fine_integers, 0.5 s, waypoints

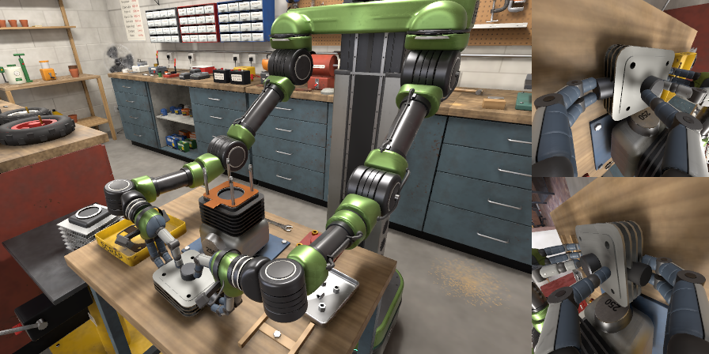R 720 -133 49, 2 67 -74, -3 -74 -67, 41, tips 0 -22 143, 12 36 146, -12 36 146. L 725 -13 51, -2 -66 -75, -2 -75 66, 62, tips 0 38 145, 12 -40 147, -12 -41 147. Base. Camera 1027 395 549, -71 -56 -44, -61 79 -4
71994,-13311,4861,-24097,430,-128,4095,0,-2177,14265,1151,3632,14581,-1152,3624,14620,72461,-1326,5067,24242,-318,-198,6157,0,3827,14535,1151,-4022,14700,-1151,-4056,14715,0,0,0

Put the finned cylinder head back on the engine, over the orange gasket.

72011,-12901,4806,-24078,369,-161,3097,0,-2237,14407,1152,3557,14588,-1152,3546,14626,72426,-1700,5073,24081,-390,-171,4188,0,3834,14530,1152,-2111,14353,-1152,-2022,14361,13,-9,0
